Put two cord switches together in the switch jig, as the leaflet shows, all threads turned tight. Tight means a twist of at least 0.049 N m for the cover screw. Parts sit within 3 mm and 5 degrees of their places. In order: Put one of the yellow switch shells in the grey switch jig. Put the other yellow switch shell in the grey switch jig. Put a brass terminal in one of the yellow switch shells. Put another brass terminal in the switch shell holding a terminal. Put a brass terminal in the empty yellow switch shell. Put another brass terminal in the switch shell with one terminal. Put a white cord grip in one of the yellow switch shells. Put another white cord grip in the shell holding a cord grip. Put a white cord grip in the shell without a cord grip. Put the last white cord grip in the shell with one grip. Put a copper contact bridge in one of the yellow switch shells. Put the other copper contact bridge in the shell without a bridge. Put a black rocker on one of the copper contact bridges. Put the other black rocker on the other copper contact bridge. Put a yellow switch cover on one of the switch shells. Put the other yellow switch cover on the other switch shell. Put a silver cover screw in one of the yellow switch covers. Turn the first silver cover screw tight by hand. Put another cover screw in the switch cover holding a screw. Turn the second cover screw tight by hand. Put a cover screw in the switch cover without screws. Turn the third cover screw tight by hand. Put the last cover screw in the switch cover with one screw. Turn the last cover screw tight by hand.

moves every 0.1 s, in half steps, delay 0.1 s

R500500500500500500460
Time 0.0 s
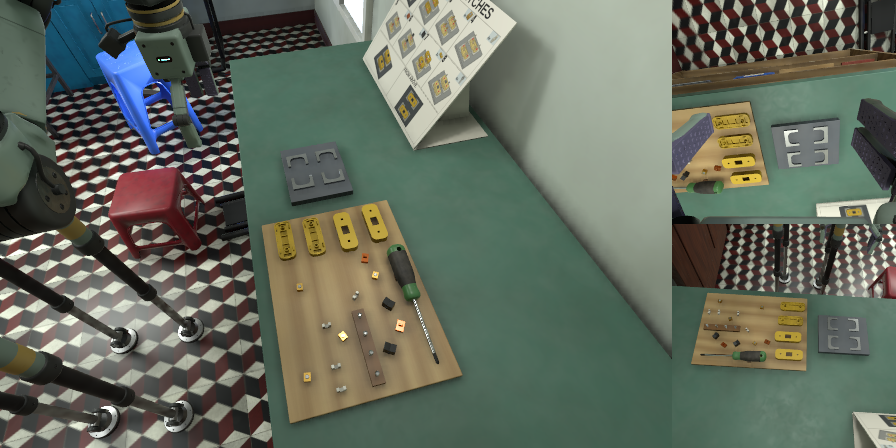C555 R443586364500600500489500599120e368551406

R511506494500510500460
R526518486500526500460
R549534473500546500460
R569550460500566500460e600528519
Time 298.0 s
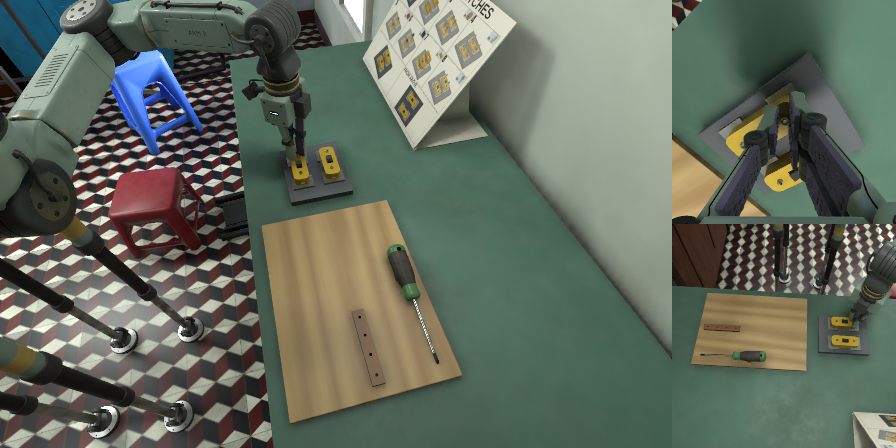C555 R474624388501600499536500593007e387574415

R505500505500604500500
R505500505500612498500e506522503
R505500505500612498500
R506500503502608498500e508516501
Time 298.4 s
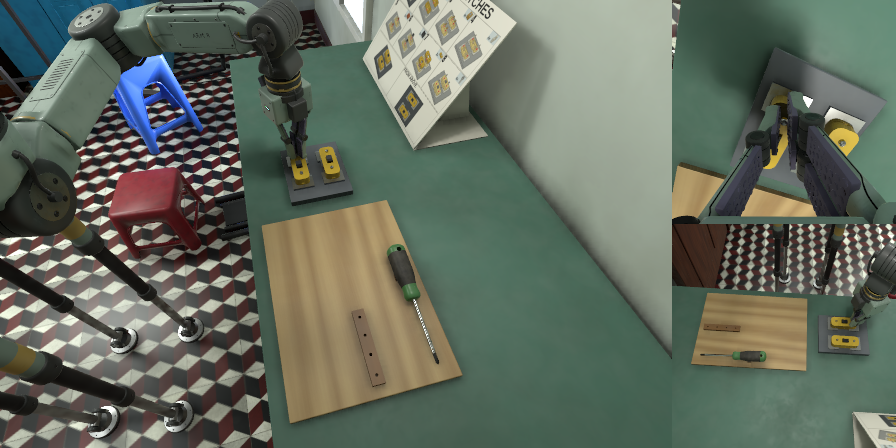C555 R474624389501600499590500544006e389579416

R504500501502570500500
R502500500502528498500
R500498500500506498500
hold
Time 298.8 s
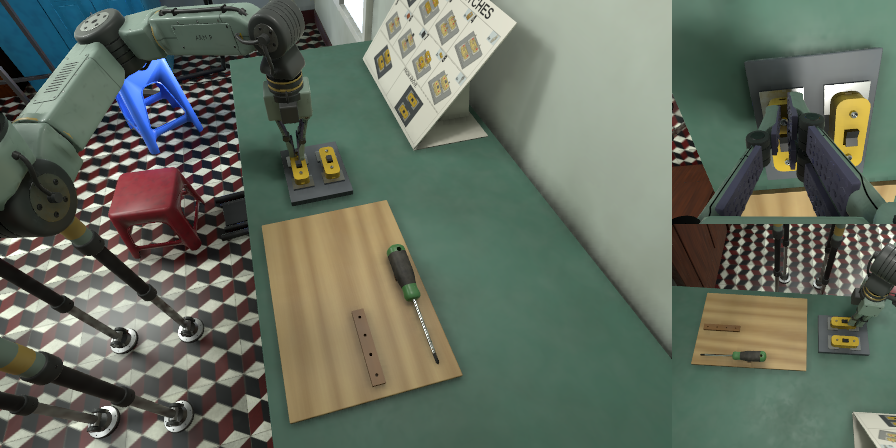C555 R475624389501600499599499514006e389581416

hold
hold
R498500500500454500510
R496500499500410502506e492480499
R494500497498388502500
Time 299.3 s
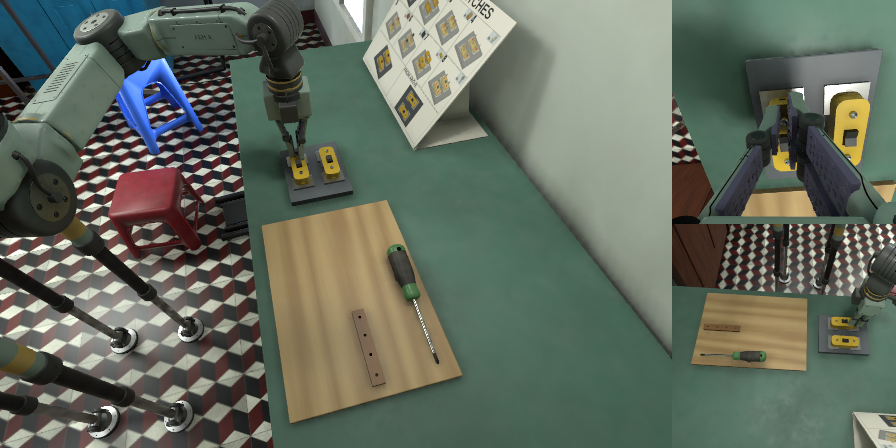C555 R475624389501600499594499533008e389579416

R495500495498388500500e492476497
R495502495498384500500
R497500495500402502488e494476497
R500500500500478502500
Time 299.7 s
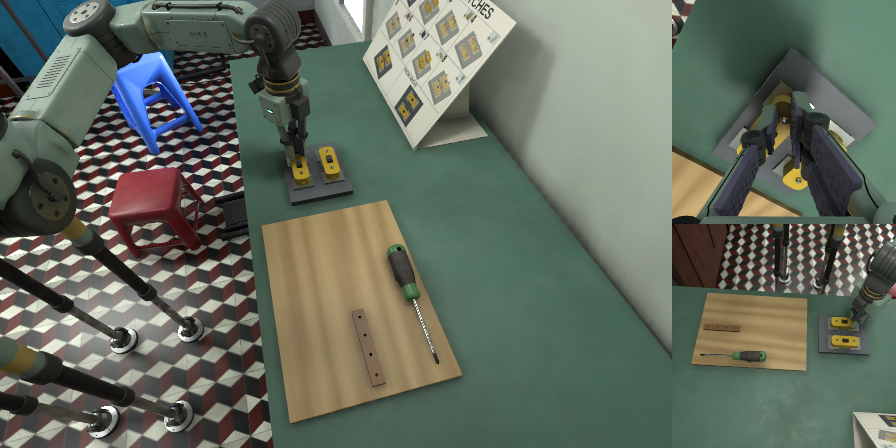C555 R474624388501600499543500590011e387575415

R504498503500564500500e506510501
R505500505500614498500
R505500505500624498500e506524503
R506500503500626498500
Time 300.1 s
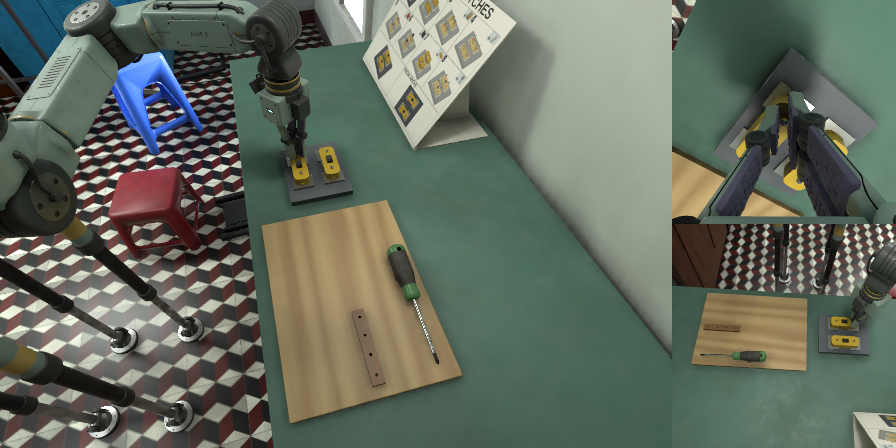C555 R474624389501600499577500564006e389579416

R506500503502612498510e504504501
R502500500502528500505e500482498
R496498499500436500500
R494500497498386500500e488474496
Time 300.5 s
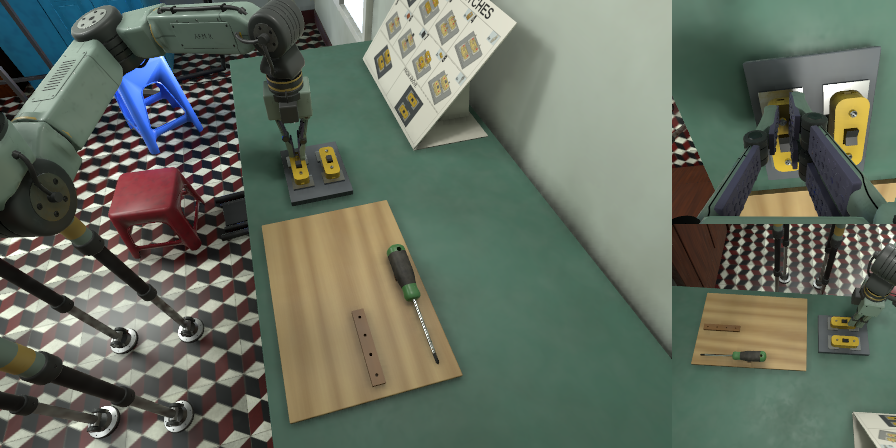C555 R475624389501600499597499524011e389577415

R494502497498376500500
R495500495498376502500e493468495
R497500495498392502489
R498500498500472500500
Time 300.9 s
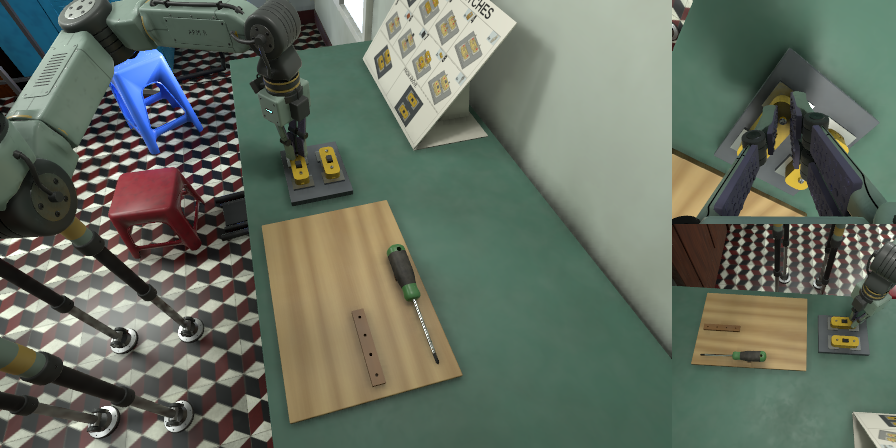C555 R474624389501600499545500589010e387572415

R502500502500562500500e504516503
R505500505500614500500
R505500505502624500500e510524503
R506500503502624498500
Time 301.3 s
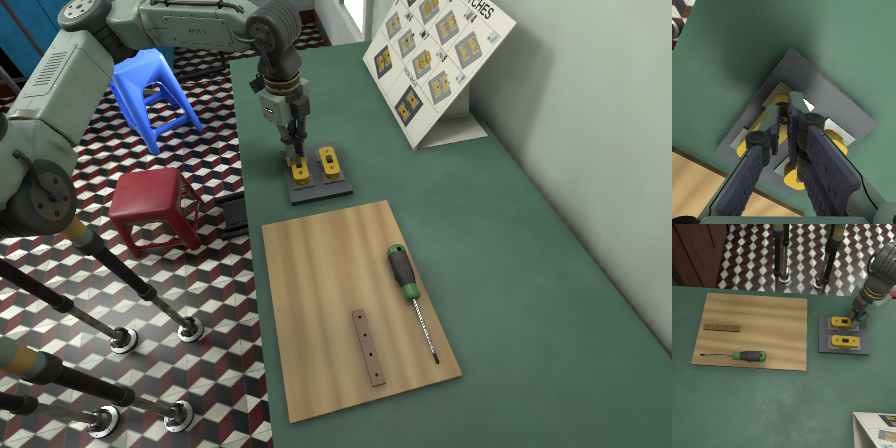C555 R474624389501600499577500563006e388576415

R506500503502610498510e506520503
R502500500500530500506
R496500499500436500500e492486499
R494500497498384500500e488472496
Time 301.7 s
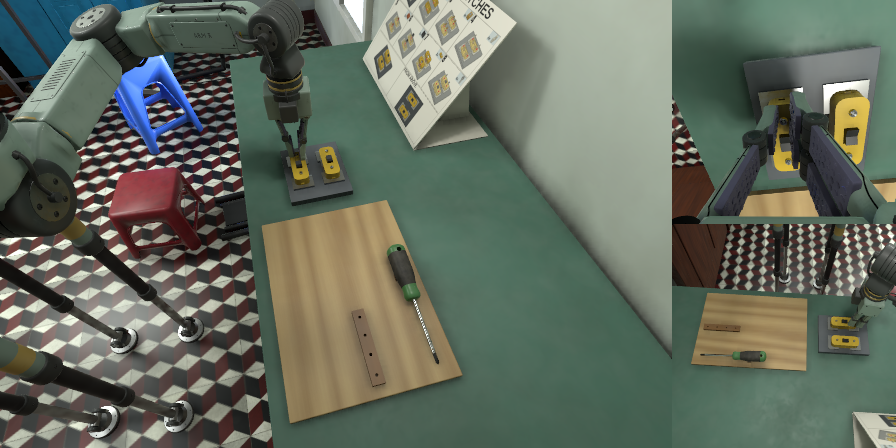C555 R475624389501600499597499524013e389578415

R494500497498376502500
R495500495498374502500e493470495
R497500495500390502488
R498500498500472500500
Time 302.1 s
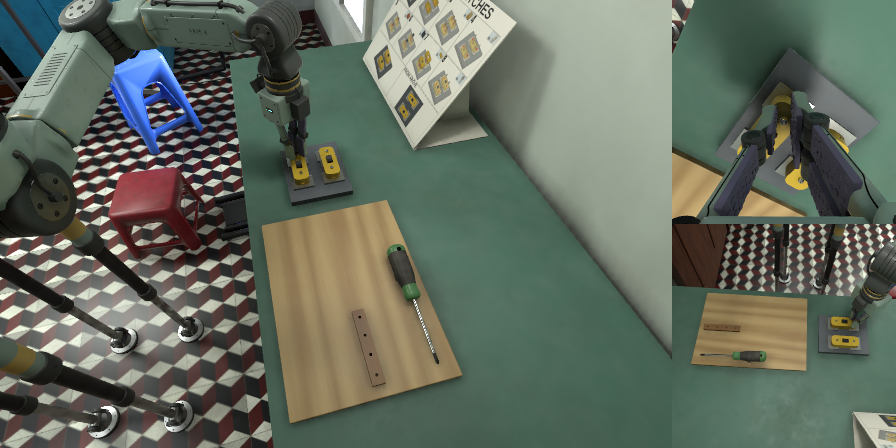C555 R474624389501600499545500589011e387572414

R502500502500562498500e504516503
R505500505500616498500
R505500505502626500500e510522503
R508500503502624500500
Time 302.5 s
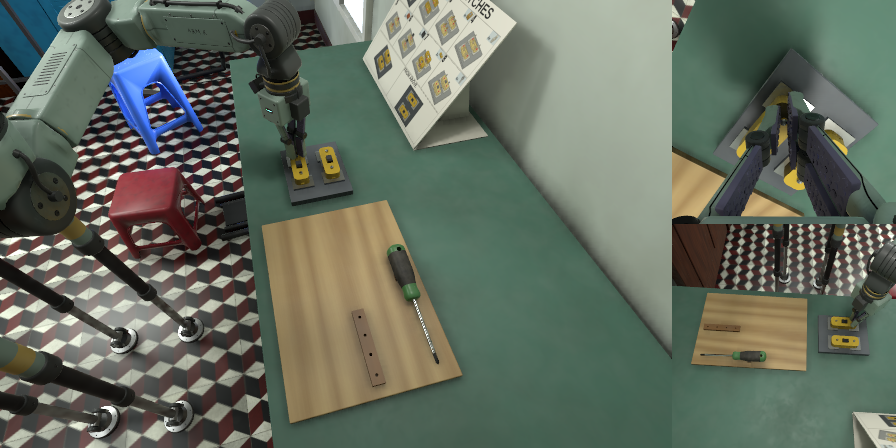C555 R474624389501600499577500564006e388576415

R506500503502612498510e510520502
R502500500500530498506
R496500499500438500500e492486499
R494500497498386502500
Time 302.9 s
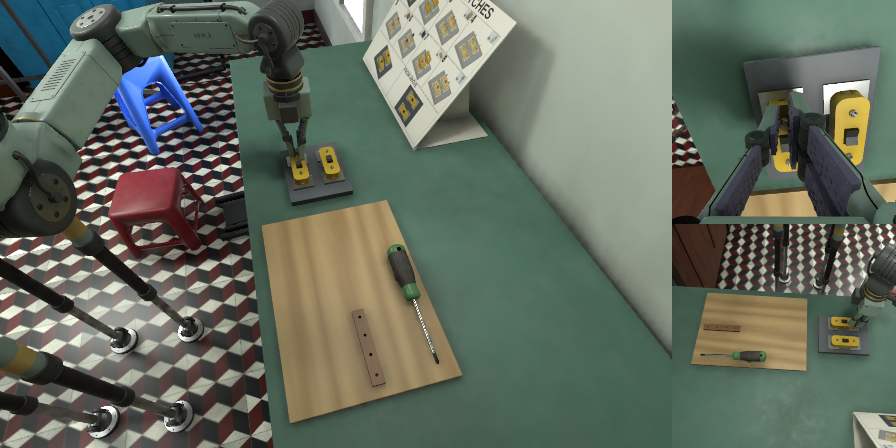C555 R475624389501600499597499523012e389578415

R494500497498372502500e488470496
R495500495498374500500
R495500495500388500488e493472495
R498500498500466500500
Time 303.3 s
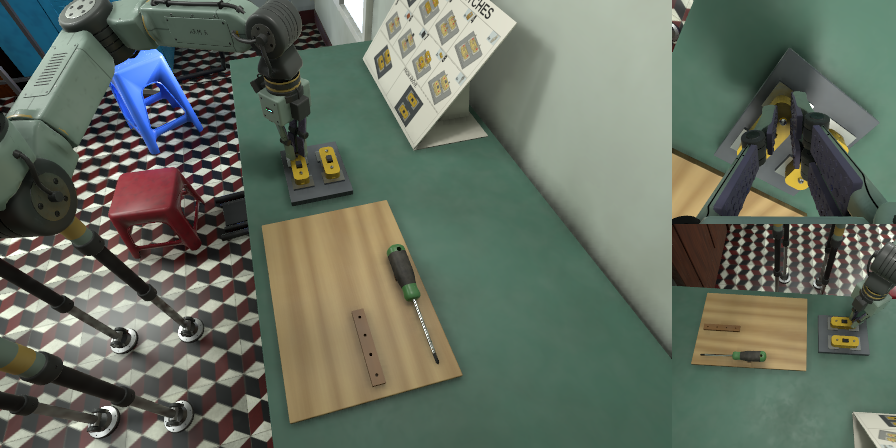C555 R474624389501600499545500589011e387572415

R502500502500554500500e502510502
R505500505500604500500
R505500505500614500500e510524503
R506500503500614498500
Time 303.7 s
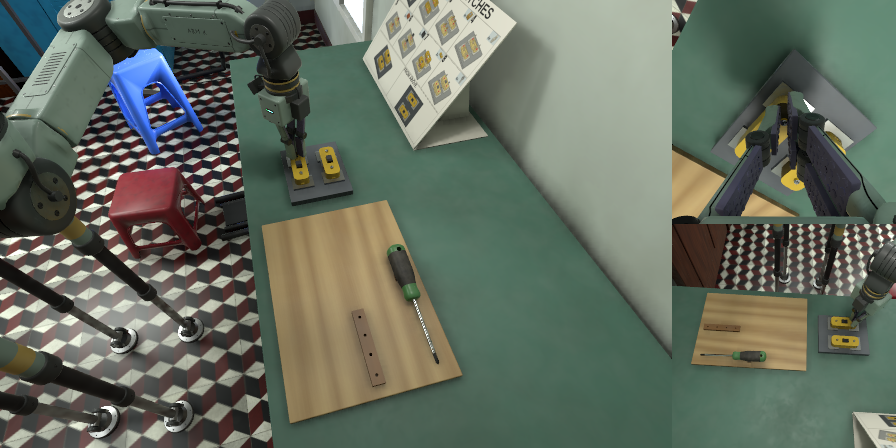C555 R474624389501600499574500568006e388576415

R506500503502606498500e510518502
R504500501502570498500
hold
hold
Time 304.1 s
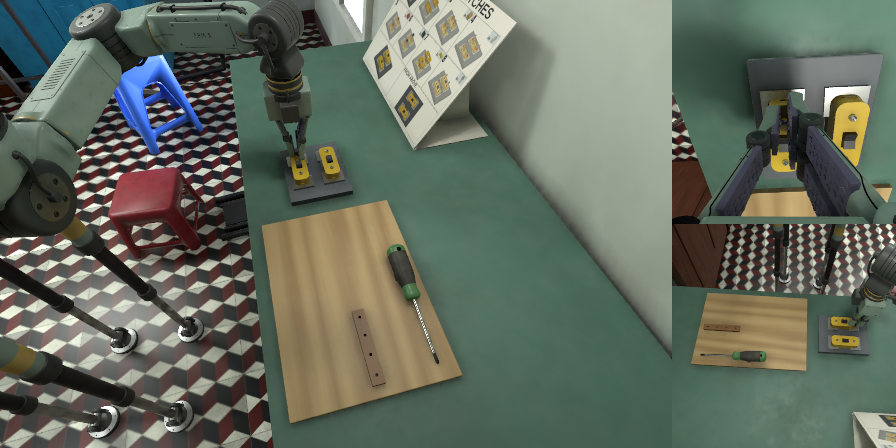C555 R475624389501600499599499514005e389579415

hold
R498500500500456500510
R496500497498410502506e492484499
R494500497498388502500
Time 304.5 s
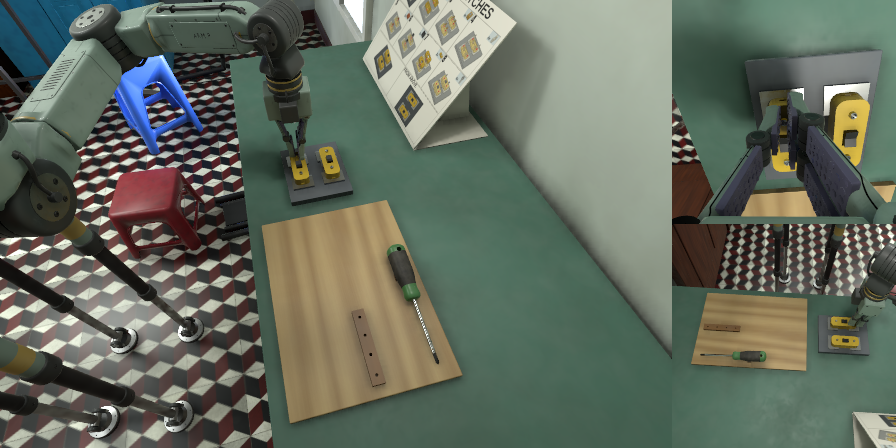C555 R475624389501600500595499533009e388577415

R494500497498386502500e490474497
R495500495500386500500
R497500495500402500488e493472495
R500500498500480500500
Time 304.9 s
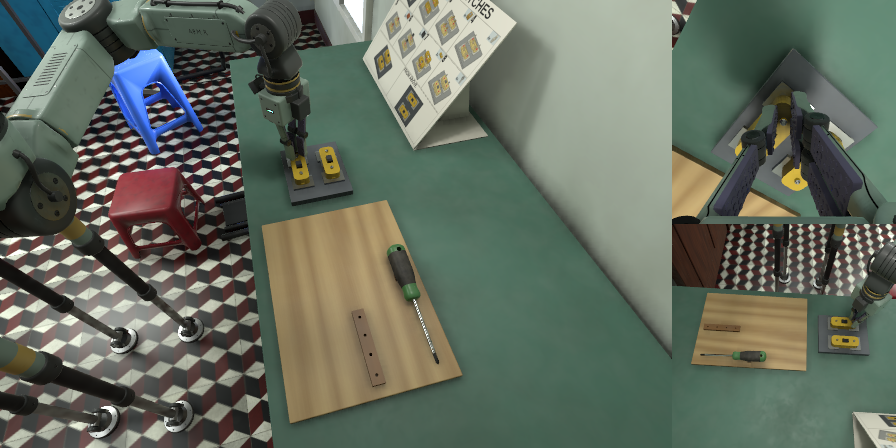C555 R474624388501600500543500590011e387572415

R503500505500566500500e504514503
R505500505500616500500
R505500505500626500500e512526504
R506500503500626498500
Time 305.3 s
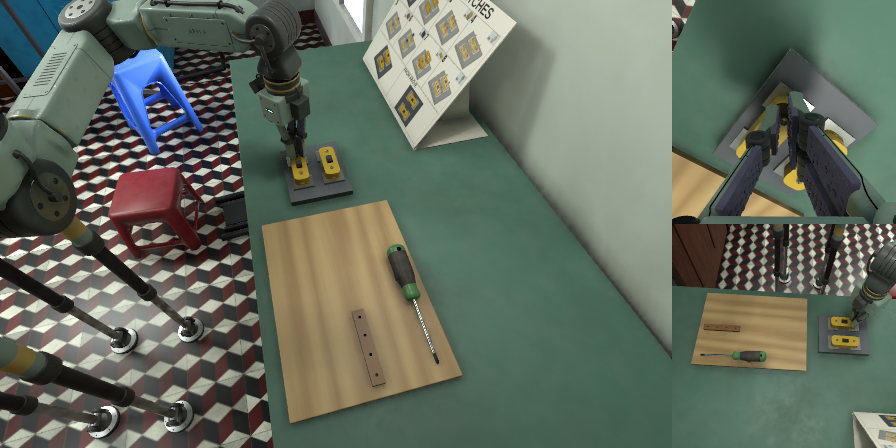C555 R474624389501600499577500564006e388576415

R506500503502610498510e510518502
R502500500502526498506
R496500499500436500500e496484497
R492500497498384502500
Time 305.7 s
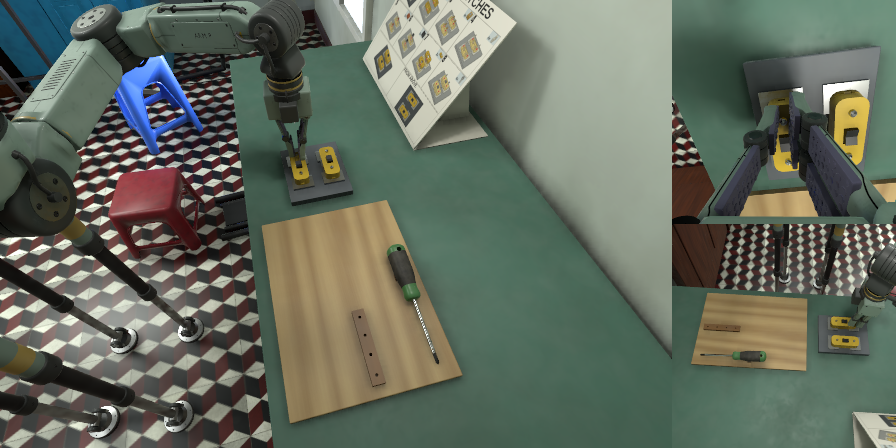C555 R475624389501600500597499524012e389578415

R494500497498376502500e490472497
R497500495498376500500
R497500495500388500488e493470495
R498500498500474500500
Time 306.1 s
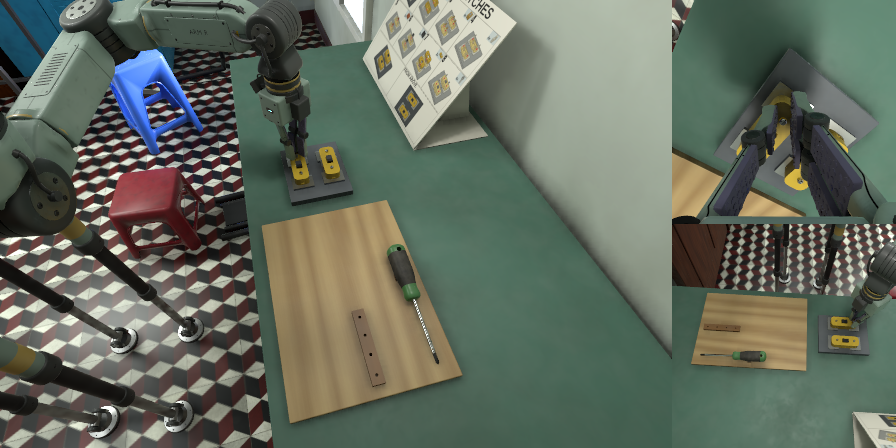C555 R474624389501600499545500589011e387572415

R502500502500562500500e502512502
R505500505500614500500
R505500505502624500500e510524503
R506500503502626498500
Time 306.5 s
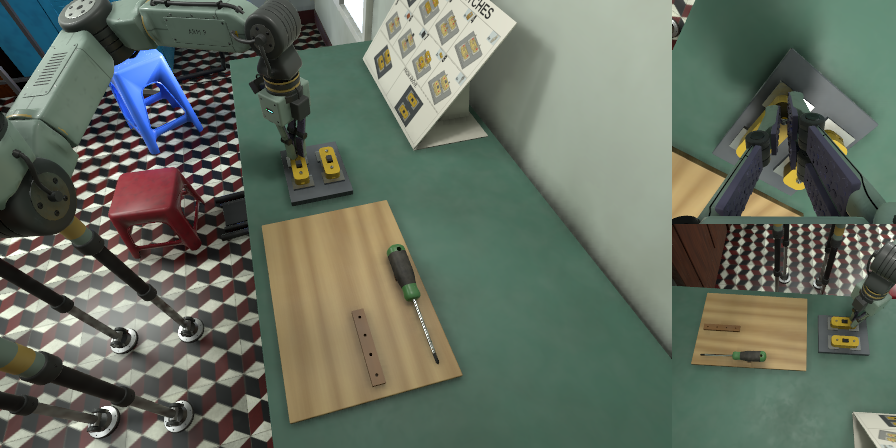C555 R474624389501600499577500564006e388576415

R506500503500612498510e510520502
R502500500500530500506
R496500499500436500500e492486499
R494500497500386500500
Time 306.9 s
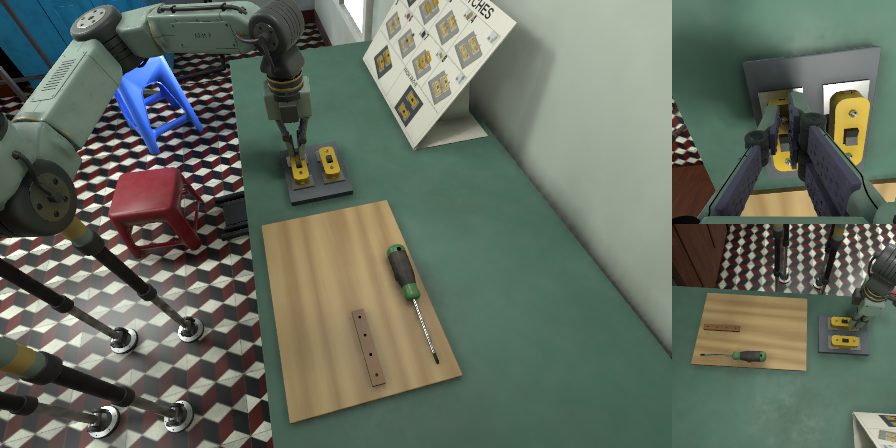C555 R475624389501600499597499524012e389578415

R494500497498376502500e490472497
R495500495498374502500
R495500495498390502488e493472495
R498500498500472500500
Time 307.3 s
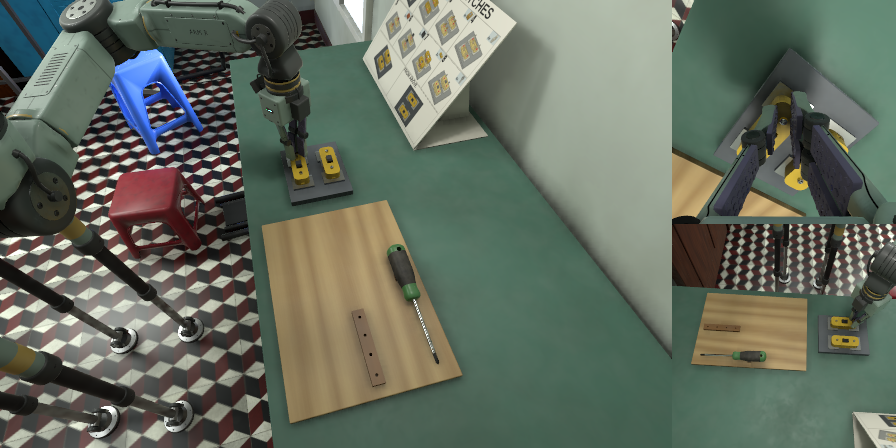C555 R474624389501600499545500589011e387573415

R502500502500562500500e502512502
R505500505500616498500
R505500505502626498500e510526503
R508500503502626498500
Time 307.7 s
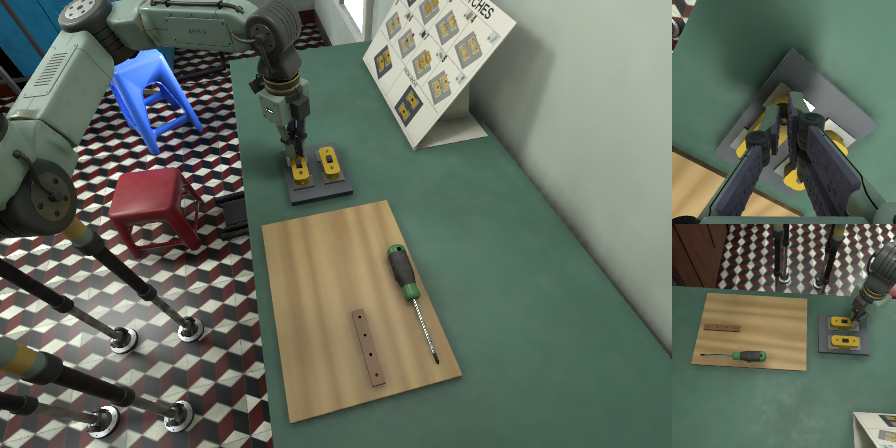C555 R474624389501600499577500563006e388577415

R506498501502608500510e512518502
R502500500500530500506
R496500499500438500500e492484499
R494500497498384500500
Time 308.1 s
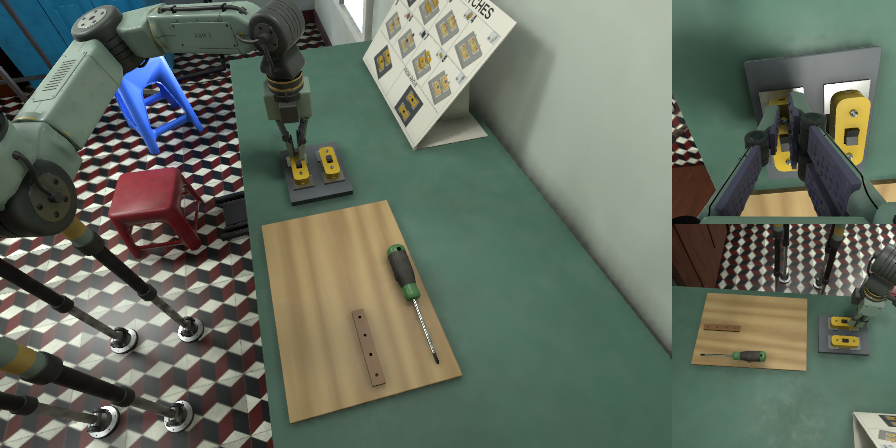C555 R475624389501600499597499524012e389578415

R494500497498376500500e488472496
R495500495498374502500
R497500495500388502488e495470495
R500500498500468500500
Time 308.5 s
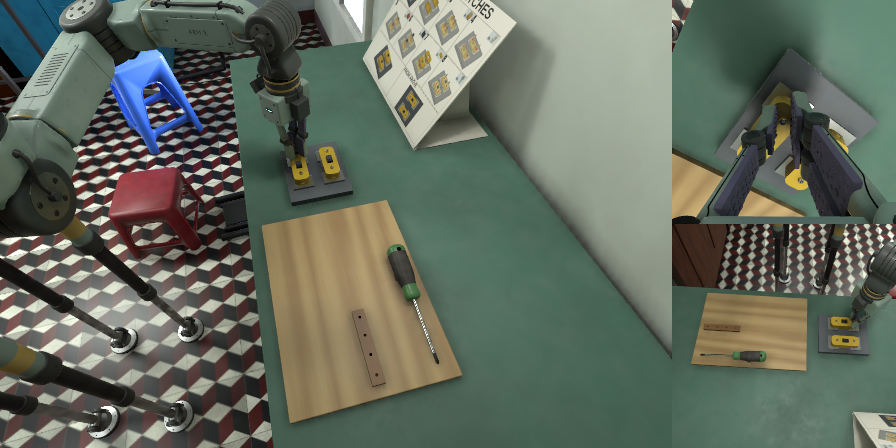C555 R474624388501600499546500589011e387573415

R502500502500552500500e502512502
R503500505500602500500
R505500505502616498500e508524503
R506500503502614498500
